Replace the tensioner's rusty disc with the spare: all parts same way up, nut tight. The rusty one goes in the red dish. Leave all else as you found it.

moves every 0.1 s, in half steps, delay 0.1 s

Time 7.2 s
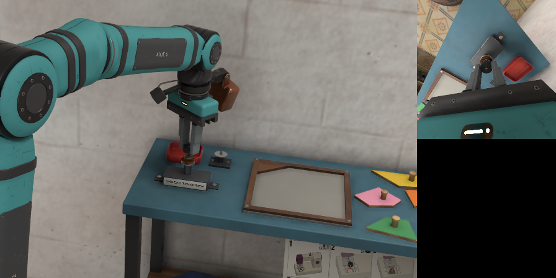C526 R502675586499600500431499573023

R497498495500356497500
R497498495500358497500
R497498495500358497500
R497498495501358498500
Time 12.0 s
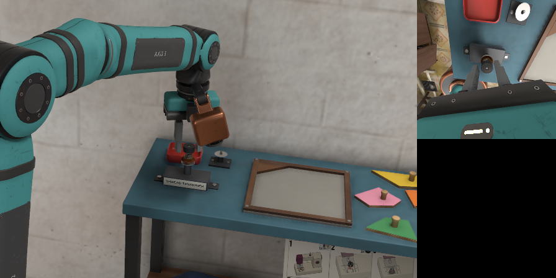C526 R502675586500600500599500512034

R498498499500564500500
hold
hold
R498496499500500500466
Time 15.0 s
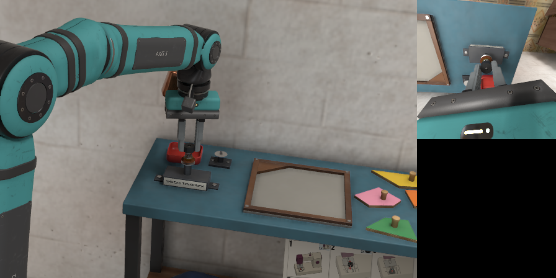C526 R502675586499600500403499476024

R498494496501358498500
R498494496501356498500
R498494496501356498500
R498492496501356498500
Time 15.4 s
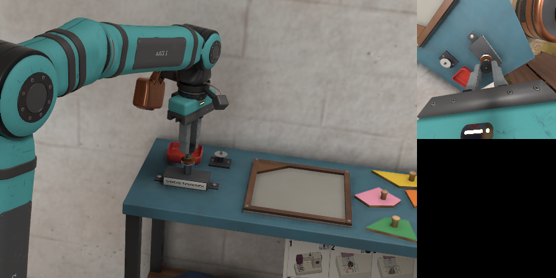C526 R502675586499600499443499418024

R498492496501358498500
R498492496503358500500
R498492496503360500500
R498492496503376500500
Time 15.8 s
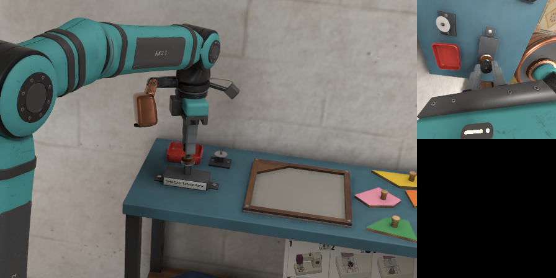C526 R502675586500600499533499405024

R500492497503398500500
R498492499503436500500
hold
R498492499502490501500
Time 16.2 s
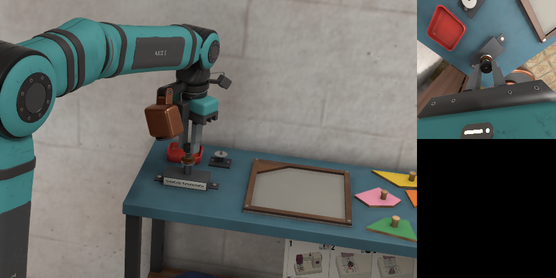C526 R502675586500600499577499437024

hold
hold
R498492499502532501511
R498492499503566500500
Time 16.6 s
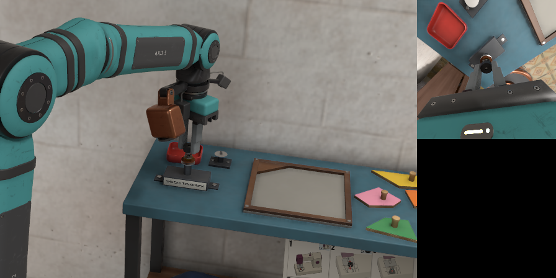C526 R502675586500600499579499438024

R498494499503606500500
R498498499502624501500
R498500499502636501500
R500498497502640501500
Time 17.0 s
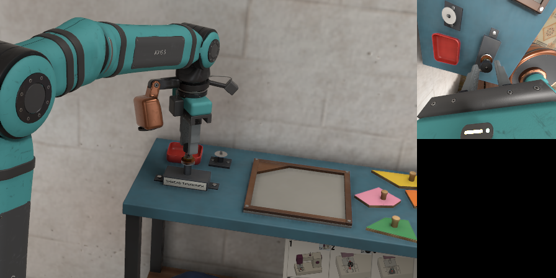C526 R502674586500600500530500405035

R498498496500642500500
R498498496500642500500
R497498497500642500500
R498498499503642500500
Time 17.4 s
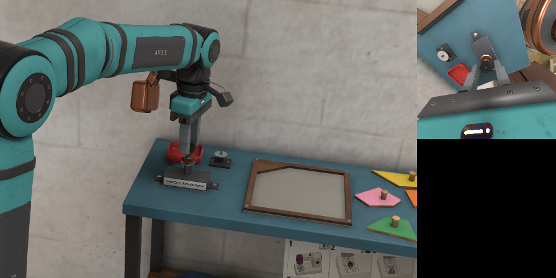C526 R502674586500600499459500409035

R498498499503640500500
R500498497503640500500
R497498497500640500500
R497498497500642500500
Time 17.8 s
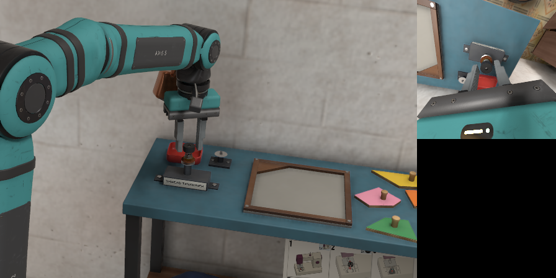C526 R502675586500600500402500479035

R498498499500642500500
R498498499500642500500
R500498497500640500500
R498498499500640500500
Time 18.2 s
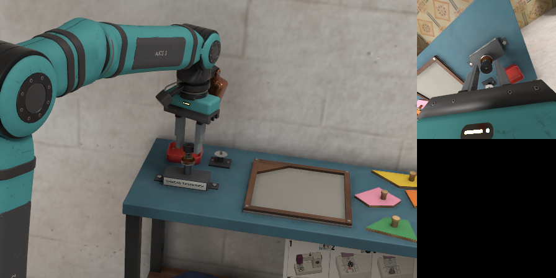C526 R502675586500600500419500559035

R498498499501640498500
R498498499501642498500
R497496497500642500500
R498496496500642500500
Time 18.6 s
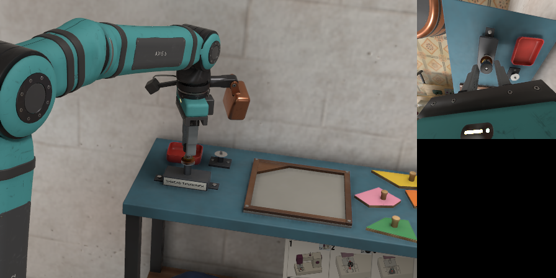C526 R502675586500600500479500598035

R500498497500640500500
R498498499500640500500
R498498499500640500500
R498498499499642502500
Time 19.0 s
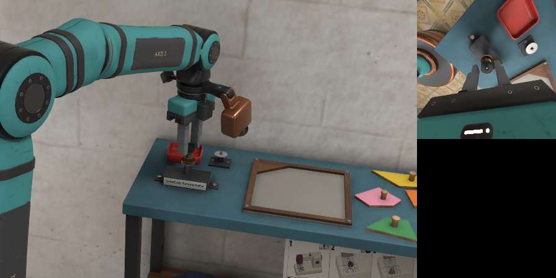C526 R502675586500600501566499575035

R500498497499642502500
R498498499500638500500
R498498499500622500500
R497496497500600500500
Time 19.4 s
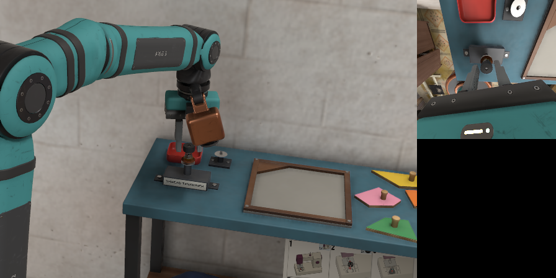C526 R502675586500600500600500502035

R500498497500564500500
hold
hold
R498496499500500500465
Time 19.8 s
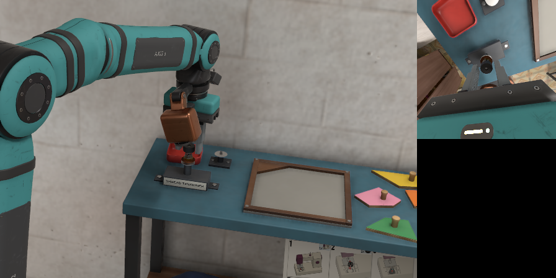C526 R502675586500600500594500466035

hold
hold
hold
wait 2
R497496497500468500500
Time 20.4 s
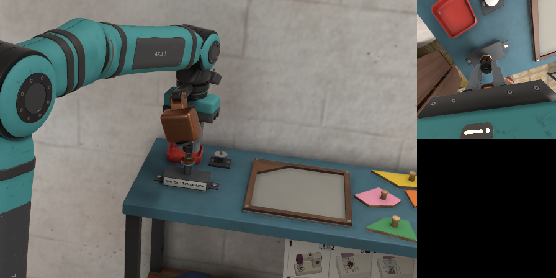C526 R502675586500600500594500466022

R497496497500432500500
R497496497500394500500
R497496497500374500500
R497496497500364500500
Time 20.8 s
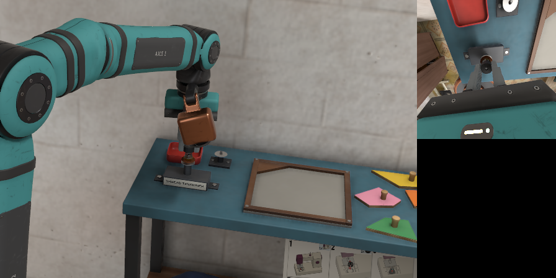C526 R502675586500600500600500505022

R497496497500360500500
R497496497500358500500
R497496497500358500500
R497496497500356500500
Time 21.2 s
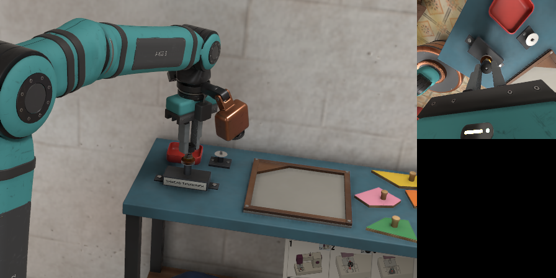C526 R502675586500600500564500577022

R497496497498358499500
R497494497498358499500
R497494497498358499500
R497494497498358499500
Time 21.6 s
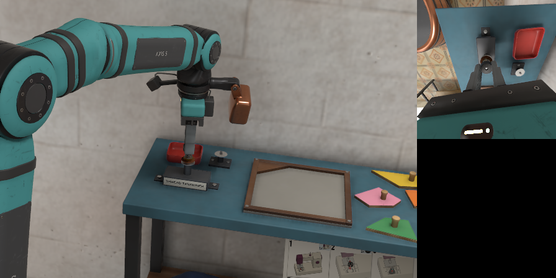C526 R502675586500600501486499599022

R497494497500356497500
R497494497500358497500
R497494497500358497500
R497494497500358497500
